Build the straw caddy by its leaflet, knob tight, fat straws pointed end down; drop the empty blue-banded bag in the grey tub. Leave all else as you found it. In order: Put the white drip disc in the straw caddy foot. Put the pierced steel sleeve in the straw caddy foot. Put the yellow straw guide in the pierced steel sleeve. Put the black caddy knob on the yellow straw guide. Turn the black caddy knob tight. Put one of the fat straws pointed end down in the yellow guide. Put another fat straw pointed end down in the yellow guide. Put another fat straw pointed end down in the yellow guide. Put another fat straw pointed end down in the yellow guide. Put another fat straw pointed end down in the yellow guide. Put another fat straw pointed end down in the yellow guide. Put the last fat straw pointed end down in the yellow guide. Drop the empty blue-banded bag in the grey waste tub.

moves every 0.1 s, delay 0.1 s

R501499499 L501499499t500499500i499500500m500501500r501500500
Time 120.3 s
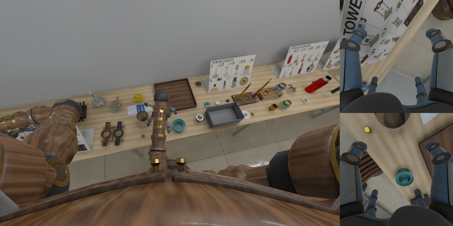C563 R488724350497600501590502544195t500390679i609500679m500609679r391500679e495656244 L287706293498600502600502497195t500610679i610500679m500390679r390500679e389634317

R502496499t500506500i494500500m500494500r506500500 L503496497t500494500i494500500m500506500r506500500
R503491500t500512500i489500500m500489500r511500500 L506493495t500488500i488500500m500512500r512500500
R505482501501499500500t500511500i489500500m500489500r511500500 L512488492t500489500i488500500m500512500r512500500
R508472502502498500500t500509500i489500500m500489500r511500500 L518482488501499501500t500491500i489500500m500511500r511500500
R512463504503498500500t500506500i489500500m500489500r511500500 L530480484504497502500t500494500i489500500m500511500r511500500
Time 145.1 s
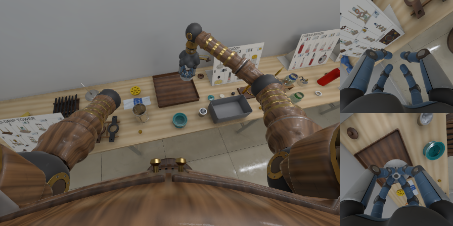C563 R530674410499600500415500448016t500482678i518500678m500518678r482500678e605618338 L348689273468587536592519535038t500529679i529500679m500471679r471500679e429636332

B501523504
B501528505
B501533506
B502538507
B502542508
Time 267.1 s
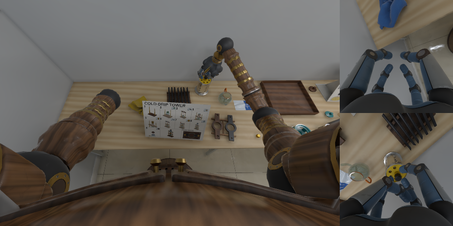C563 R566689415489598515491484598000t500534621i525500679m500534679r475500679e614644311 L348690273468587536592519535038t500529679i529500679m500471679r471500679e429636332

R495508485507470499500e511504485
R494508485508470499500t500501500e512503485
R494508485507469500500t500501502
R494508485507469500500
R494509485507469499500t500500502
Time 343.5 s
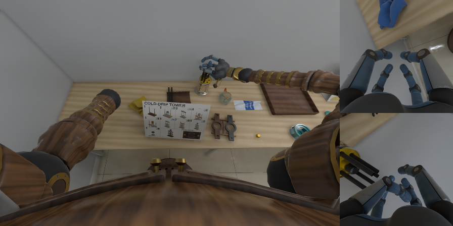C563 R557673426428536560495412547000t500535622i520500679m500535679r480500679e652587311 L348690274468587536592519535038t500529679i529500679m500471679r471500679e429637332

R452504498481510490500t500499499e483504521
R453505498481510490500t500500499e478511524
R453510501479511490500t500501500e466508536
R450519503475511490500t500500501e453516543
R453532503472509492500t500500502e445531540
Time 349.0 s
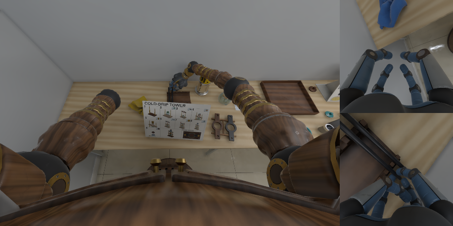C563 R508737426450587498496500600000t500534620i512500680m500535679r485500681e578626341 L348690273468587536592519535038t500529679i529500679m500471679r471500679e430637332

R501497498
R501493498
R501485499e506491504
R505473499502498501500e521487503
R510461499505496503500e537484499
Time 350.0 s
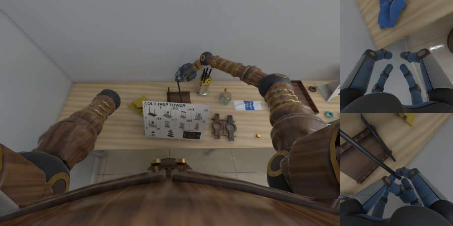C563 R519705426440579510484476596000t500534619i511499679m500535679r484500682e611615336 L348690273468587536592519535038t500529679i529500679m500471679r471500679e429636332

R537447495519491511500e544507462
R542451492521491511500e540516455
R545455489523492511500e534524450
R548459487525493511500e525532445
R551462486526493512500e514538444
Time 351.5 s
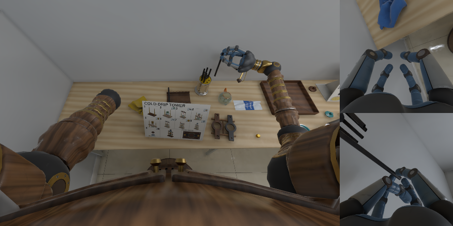C563 R585647421408501539499400501000t500534619i511499679m500535679r484500682e634642289 L348690273468587536592519535038t500529679i529500679m500471679r471500679e429636332

hold
hold
hold
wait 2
R498499499
hold
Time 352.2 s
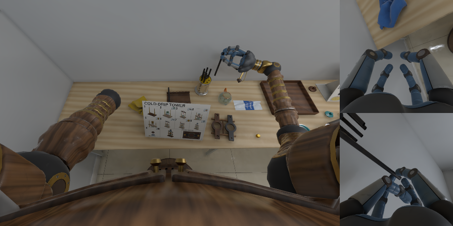C563 R585647421408500539500400500000t500534619i511499679m500535679r484500682e633642290 L348690274468587536592519535038t500529679i529500679m500471679r471500679e429636332

hold
hold
R495501497
R490504496499500501500
R483508493499500502500
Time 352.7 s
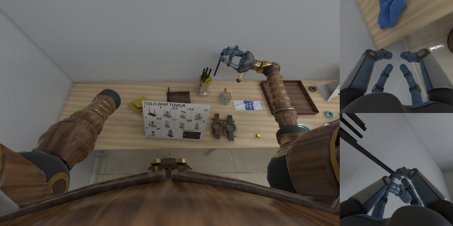C563 R583648421408500539500400500000t500534619i511499679m500535679r484500682e633643290 L348690274468587536592519535038t500529679i529500679m500471679r471500679e429636332

R478512491499500503500e490512495
R481516493e491510497
R488519495500500501500
R494517497
R498511498
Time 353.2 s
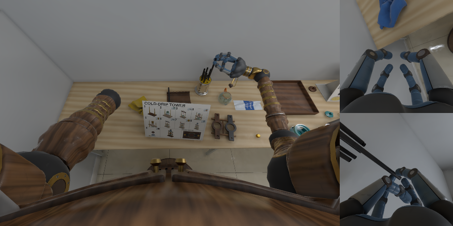C563 R575656418408497539504400501000t500534619i511499679m500535679r484500682e628649287 L348690274468587536592519535038t500529679i529500679m500471679r471500679e429636332

R500505499
hold
hold
hold
hold
R500502498
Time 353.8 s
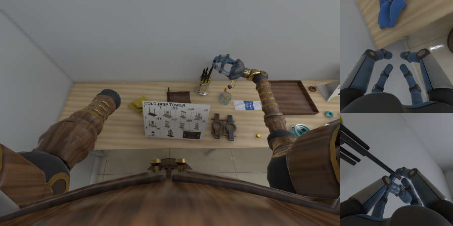C563 R575659418408497539504400501000t500534619i511499679m500535679r484500682e627650287 L348690274468587536592519535038t500529679i529500679m500471679r471500679e429636332

R501505498
R501506499
R500507499
R500509500
R500511500
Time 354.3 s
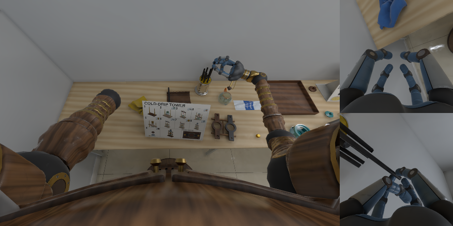C563 R576662418408497539504400501000t500534619i511499679m500535679r484500682e626650287 L348690274468587536592519535038t500529679i529500679m500471679r471500679e429636332

R500516500e498498508
R501523499e497498509
R500528499499500500500e493500511
R499531499e490501513
R499532499e490500514
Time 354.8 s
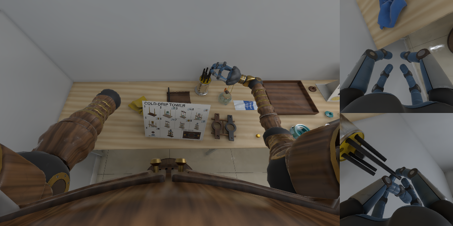C563 R576675418408497539504400502000t500534619i511499679m500535679r484500682e623651291 L348690274468587536592519535038t500529679i529500679m500471679r471500679e429636332

R499530499e490499515
R499523499e492499513
R499514498e495498510
R499505498e498498506
R500500499e499498504
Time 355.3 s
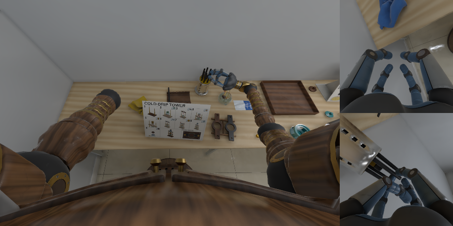C563 R576688418408497539504400502000t500534619i511499679m500535679r484500682e619651296 L348690273468587536592519535038t500529679i529500679m500471679r471500679e429637332

R500499499e500499504
hold
hold
hold
Rt500500503i504500501r496500501
hold
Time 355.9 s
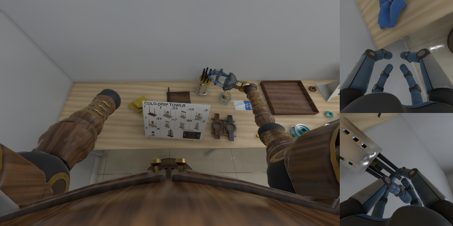C563 R576688418408497539504400502000t500534620i511499679m500535679r483500682e619651296 L348690274468587536592519535038t500529679i529500679m500471679r471500679e429636332

Rt500500499r496500501
Rt500499498i504500500r496500500
Ri504500500r496500500
Rr496500501
Rt500501500i504501500r496500500
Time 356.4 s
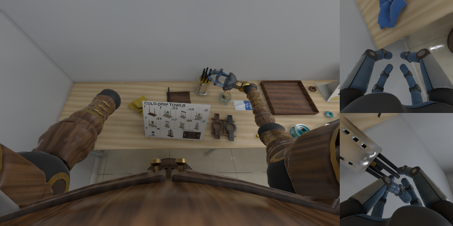C563 R576688418408497539504400502000t500533620i516499680m500535679r478500683e619651296 L348690274468587536592519535038t500529679i529500679m500471679r471500679e429636332

Rt500501501i504501500r498500500
Rt500501502i502501500
Ri501500500r501500499
hold
Rt500499499r501500499
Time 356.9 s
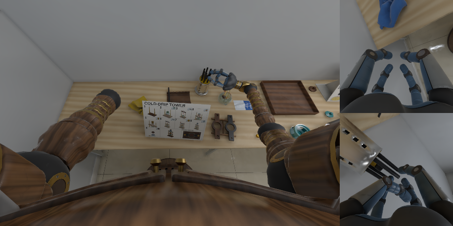C563 R576688418408497539504400502000t500534622i520500679m500535679r476500682e619651296 L348690274468587536592519535038t500529679i529500679m500471679r471500679e429636332

R499498498r502500499
R501494498t500499498r502500498
R504487497501500500500t500500499
R510477494r502500499
R514469492t500501501r502500499
R515466491499500499500t500501502e516495487
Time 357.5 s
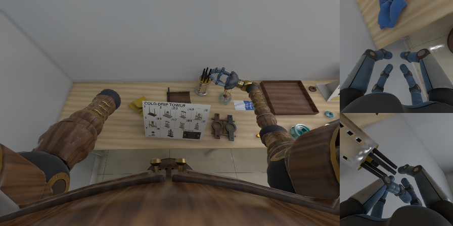C563 R578683417408497539504400502000t500534620i520500679m500535679r479500680e621651293 L348690273468587536592519535038t500529679i529500679m500471679r471500679e429636332

R509470492497500499500r501500499e517494487
R492481497492500497500t500500501
R472492502486500494500t500499499
R455499507481501491500e509491502
R445503509478502490500t500499499e513483511
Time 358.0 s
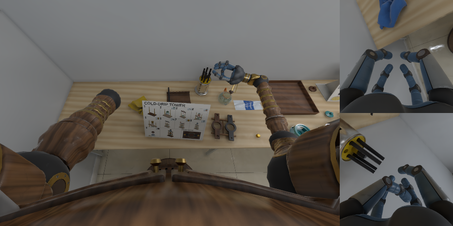C563 R577671416408508539498401515000t500534621i520500679m500535679r480500679e628649286 L348690274468587536592519535038t500529679i529500679m500471679r471500679e429636332

R440504509476502489500t500500499e514475523
R439505509475502488500e512467537
R439509510474503488500t500501501e508460548
R441514510474505487500e499456556
R445522509474507486500t500500502e488456560
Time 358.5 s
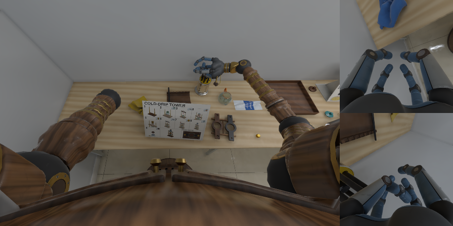C563 R545676421415543530480421558000t500534620i520500679m500535679r480500679e635634300 L348690274468587536592519535038t500529679i529500679m500471679r471500679e429636332

R449529508474509485500t500500501e476459561
R455536506475511485500t500499499e465465558
R461541505477512485500e455472554
R467547504478513484500t500500498e446481548
R472550502479514484500t500500499e439490541
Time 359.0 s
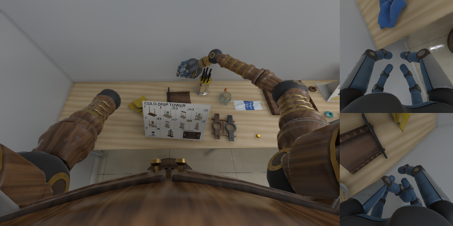C563 R520695425435575514478464591000t500534621i520500679m500535679r480500679e621614331 L348690273468587536592519535038t500529679i529500679m500471679r471500679e430636332

R478544501483513486500e441496531
R483535501487510488500t500500501
R489524501491507491500t500500502
R493514500495504495500
R498505499498502497500
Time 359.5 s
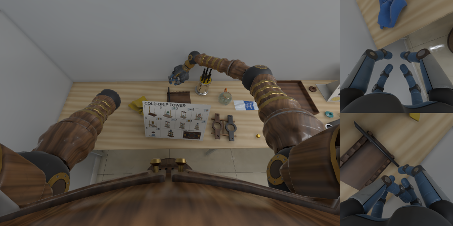C563 R509718426456590499494498600000t500534621i520500679m500535679r480500679e592613345 L348690273468588536592519535038t500529679i529500679m500471679r471500679e430637331

Rt500500498
R501499498501500500500
Rt500500498
hold
Rt500500501
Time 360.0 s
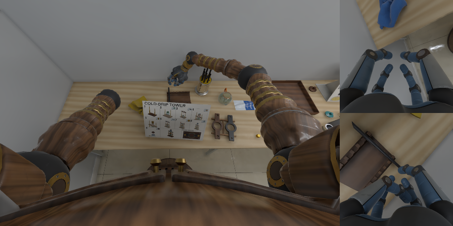C563 R508720426458591498496500600000t500534619i520500679m500535679r480500679e589613346 L348690273468587536592519535038t500529679i529500679m500471679r471500679e429637332

hold
Rt500500503
hold
hold
R502498499t500500498
hold
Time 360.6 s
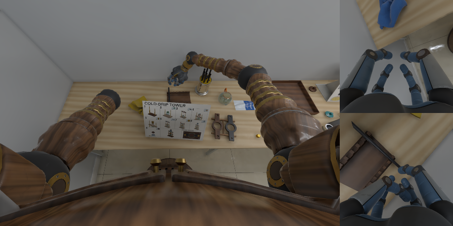C563 R508720426458591498496500600000t500534622i520500679m500535679r480500679e590613346 L348690273468587536592519535038t500529679i529500679m500471679r471500679e430637332

Rt500500498
hold
hold
R499504498t500500501
R495511498t500500502
R489522498
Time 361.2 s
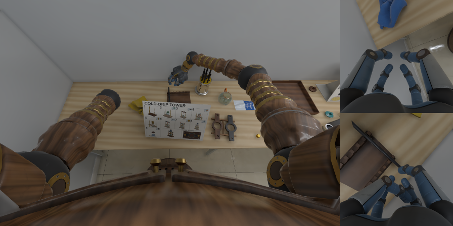C563 R508720426458591498496500600000t500534620i520500679m500535679r480500679e589613346 L348690273468587536592519535038t500529679i529500679m500471679r471500679e430637332

R486529498
R487527498t500500498
R490520498
R494514497e476506501
R497508498e481503502
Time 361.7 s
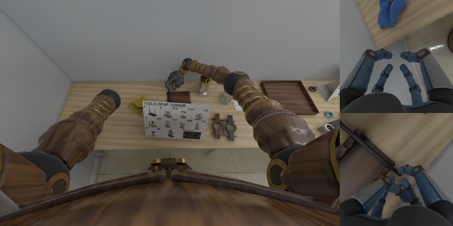C563 R502734425458591498495500600000t500534620i520500679m500535679r480500679e576622344 L348690273468588536592519535038t500529679i529500679m500471679r471500679e430636332

R498503499e487503501
R500501498500500500500t500500502
hold
hold
hold
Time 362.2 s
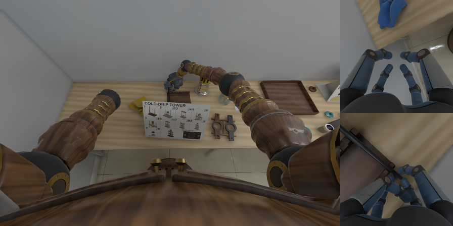C563 R500737425458591498495500600000t500534621i520500679m500535679r480500679e572622345 L348690273468588536592519535038t500529679i529500679m500471679r471500679e430637332

Rt500500498i496500500r504500500
hold
Ri496500500r504500500
Ri496500500r504500500
Ri496500500r504500500
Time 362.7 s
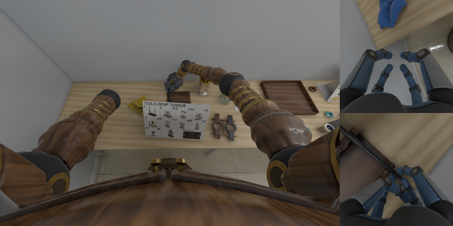C563 R501737425458591498495500600000t500534620i517500680m500535679r484500679e572622345 L348690273468587536592519535038t500529679i529500679m500471679r471500679e430637332

Rt500500501i496500499r504500499
Rt500500502i494500498r505500499
Ri493500498
Ri493500497
Rt500500498i492500496r507500497
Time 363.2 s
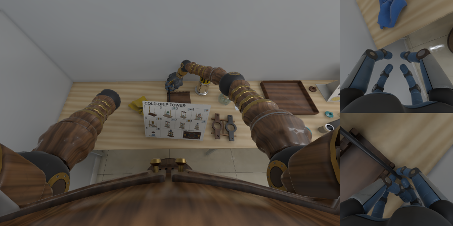C563 R500737425458591498495500600000t500534621i514500680m500535679r486500681e572622345 L348690273468587536592519535038t500529679i529500679m500471679r471500679e430637332

Ri491500495r509499495
hold
R501497498
R501493499
R501486499
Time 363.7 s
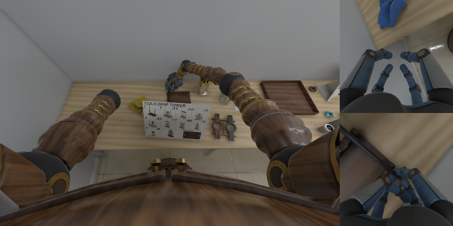C563 R501737425458591498495500600000t500534619i513500680m500535679r486500680e572622345 L348690273468588536592519535038t500529679i529500679m500471679r471500679e430637332

R505475499502499501500
R511465500505497503500e537485502
R520458500508495507500e551482498
R528454501512493509500e559485490
R533450502514491511500e559492481
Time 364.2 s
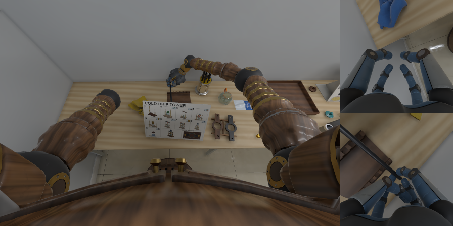C563 R505722426454589503492492599000t500534619i513500680m500535679r486500680e591614345 L348690273468588536592519535038t500529679i529500679m500471679r471500679e430637331

R534449502514491511500e554498476
R536449501515491511500e551503471
R537451499517491511500e548508465
R540454496518491511500e544514459
R544457493519491511500e538520455
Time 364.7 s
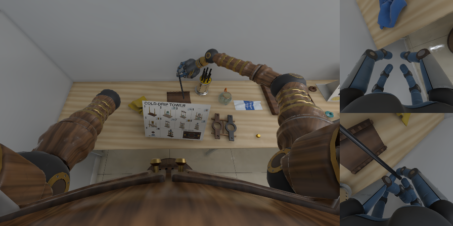C563 R523694427436575519480461590000t500534619i513500680m500535679r486499680e623612330 L348690273468587536592519535038t500529679i529500679m500471679r471500679e429637332

R547461491521492511500e532527450
R548465488522493511500e524532447
R549468485522493511500e516536446
R551470485523494510500e507537449
R551472484524494510500e499536454
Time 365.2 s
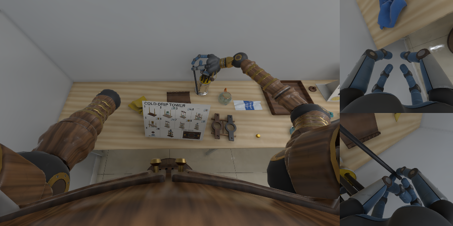C563 R548673423421551534480426564000t500534619i513500680m500535679r486499680e641625302 L348690273468587536592519535038t500529679i529500679m500471679r471500679e429637332

R551472484524494510500e493533463
R550471489524494510500e488528477
R547470495524494510500e485520492
R539472503522495510500e486511507
R529476508519496509500e488503517
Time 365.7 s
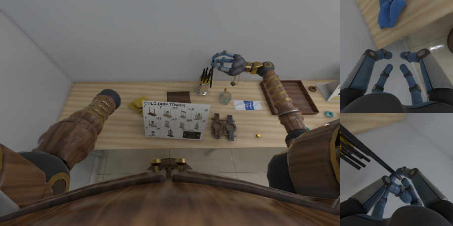C563 R575655417411518541490403522000t500534619i513500680m500535679r486499680e638641284 L348690274468587536592519535038t500529679i529500679m500471679r471500679e429636333

R518482509514498507500
R510488506509499505500
R504494502
hold
hold
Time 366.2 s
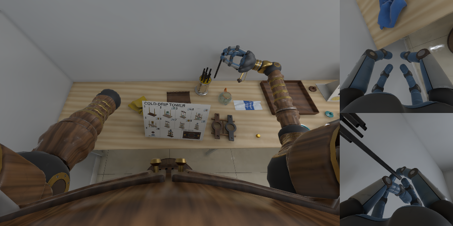C563 R585647421408500539500400500000t500534619i513500680m500535679r486499680e634641290 L348690273468587536592519535038t500529679i529500679m500471679r471500679e429636332

hold
hold
R499499499
hold
R498499499
R497499499
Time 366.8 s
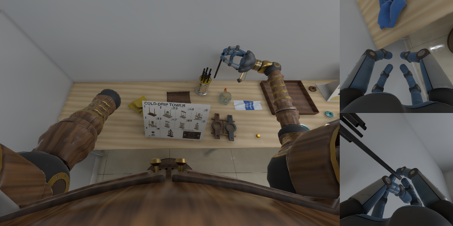C563 R585647421408500539500400500000t500534619i513500680m500535679r486499680e634642290 L348690274468587536592519535038t500529679i529500679m500471679r471500679e429636332

hold
hold
hold
R496503502501500500500
R493509505503500501500
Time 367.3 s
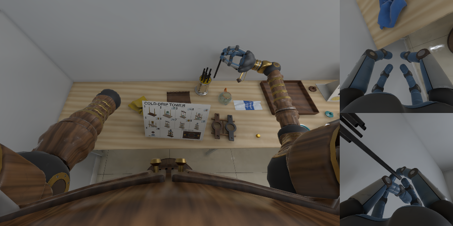C563 R584647421408500539500400500000t500534619i513500680m500535679r486499680e634642290 L348690274468587536592519535038t500529679i529500679m500471679r471500679e429636332

R490517507503500501500
R490523507503500501500
R493521504e490501512
R497515500e496499507
R500506498
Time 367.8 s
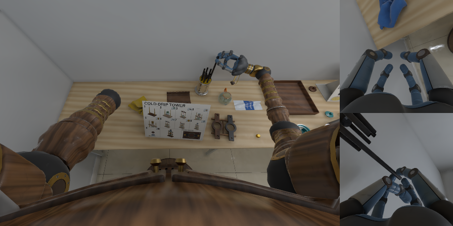C563 R581657425408496539502400495000t500534619i513500680m500535679r486499680e628644295 L348690273468587536592519535038t500529679i529500679m500471679r471500679e429636332

hold
hold
R499499499
hold
hold
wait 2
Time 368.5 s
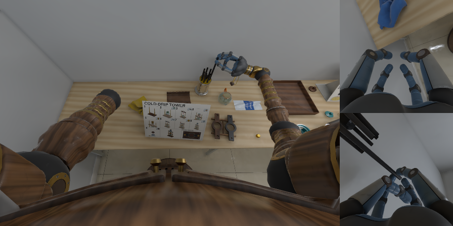C563 R581659425408496539502400495000t500534619i513500680m500535679r486499680e628644295 L348690273468587536592519535038t500529679i529500679m500471679r471500679e429636332

hold
R499502499
R498505500
R498507500
R498507499
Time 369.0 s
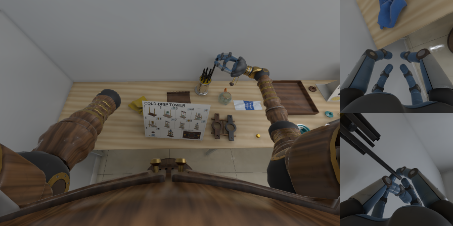C563 R580660425408496539502400495000t500534619i513500680m500535679r486499680e627644296 L348690274468587536592519535038t500529679i529500679m500471679r471500679e429636332

R498508497
R498511497
R498517497
R499524498501500501500
R500529498e491499514
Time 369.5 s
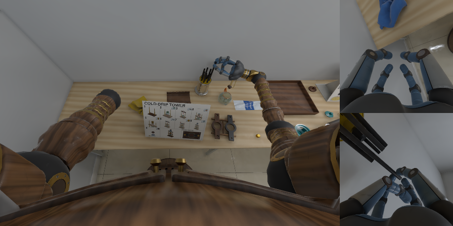C563 R580668424408496539502400495000t500534619i513500680m500535679r486499680e625646297 L348690274468587536592519535038t500529679i529500679m500471679r471500679e429636332

R499529499
R499522499
R498515498
R499506498
hold
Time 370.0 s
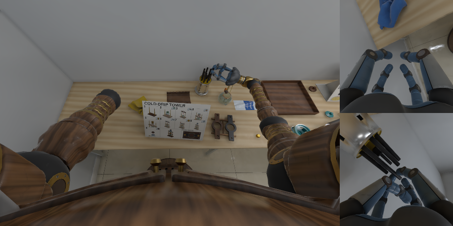C563 R580681424408495539503400494000t500534619i513500680m500535679r486499680e620646302 L348690273468587536592519535038t500529679i529500679m500471679r471500679e429636332

hold
hold
hold
Ri504500501r496500501
Rt500500499
hold
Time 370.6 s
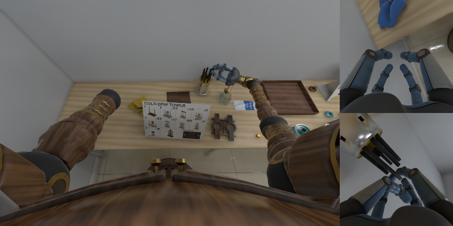C563 R580681424408495539503400494000t500534619i513500680m500535679r485499681e620646302 L348690273468587536592519535038t500529679i529500679m500471679r471500679e429636332

Rt500499500i504500500r497500500
Rt500500501i504500500r496500500
Rt500500502i504500500
Rt500501502i504500500
Rt500500502i502500500r499501499
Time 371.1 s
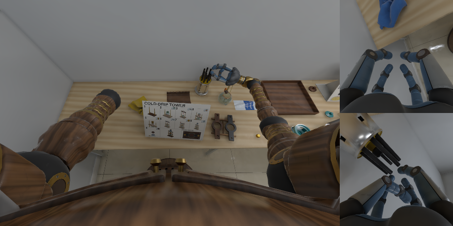C563 R580681424408495539503400494000t500534620i519500681m500535679r480499681e620646302 L348690273468587536592519535038t500529679i529500679m500471679r471500679e429636332

Ri501500499
Rt500500499i499500499
Rt500500498r501500499
Ri499500499
R500498499
R502494498t500500501
R504488497
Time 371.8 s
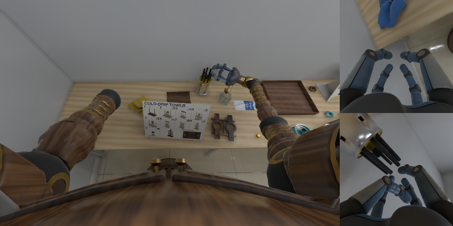C563 R580681424408495539503400494000t500534619i519500679m500535679r480500679e620646302 L348690273468587536592519535038t500529679i529500679m500471679r471500679e429636332

R509479494t500500502
R514470492e516495489
R517467491
R517470491t500500498
R513478493
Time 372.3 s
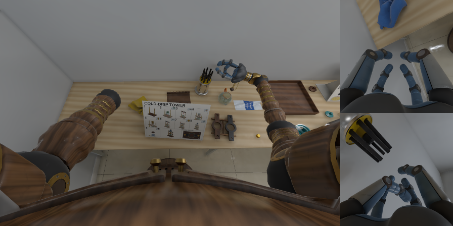C563 R586669422408496539502400495000t500534622i519500679m500535679r480500679e627645296 L348690273468587536592519535038t500529679i529500679m500471679r471500679e429636332

R508486496500499500500
R502493498
R500497498500500500500t500500501
hold
Rt500500502
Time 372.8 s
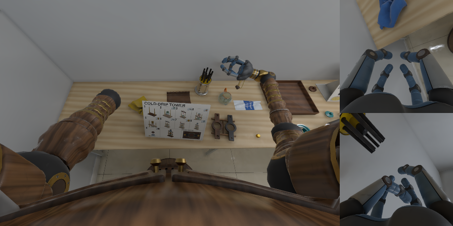C563 R590662420408496539502400495000t500534620i519500679m500535679r480500679e630644293 L348690274468587536592519535038t500529679i529500679m500471679r471500679e429636332

hold
R499499499
R500500499499500499500t500467545i504500500m500489500r497500500
R503501497497502497500t500437557i510500500m500495500r491500499
R508504494494504494500t500436547i515500500m500502500r486500500
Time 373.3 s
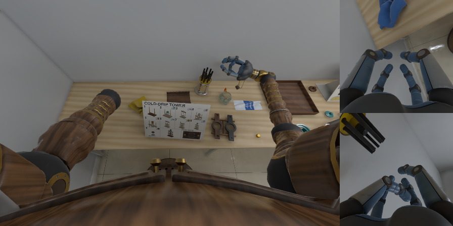C563 R591663420408497539502400496000t500530632i520500679m500533679r480500679e630644293 L348690274468587536592519535038t500529679i529500679m500471679r471500679e429636332

R514508490490505491500t500456518i518500500m500512499r482500500e517495480
R521511487486508487500t500477503i519500500m500517499r481500500e524491473
R528514484482511484500t500480501i519500500m500518500r481500500e528486467
R532515482480513482500t500479500i519500500m500519500r481500500e531480467
R534516481480514481500t500482500i516500500m500516500r484500500e533473470
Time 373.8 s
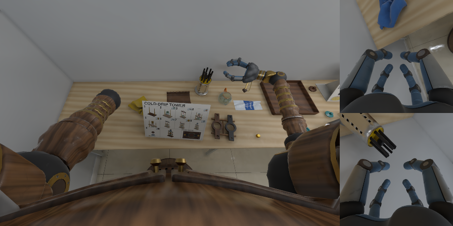C563 R601669415416524549483403519066t500458679i544500678m500544678r456500679e640641279 L348690273468587536592519535038t500529679i529500679m500471679r471500679e429636332

R536516480481515481500e533467473
R539515479482516481500e532462477
R540514478482517482500e530458483
R540514478482517482500e527456491
R539516479483518481500
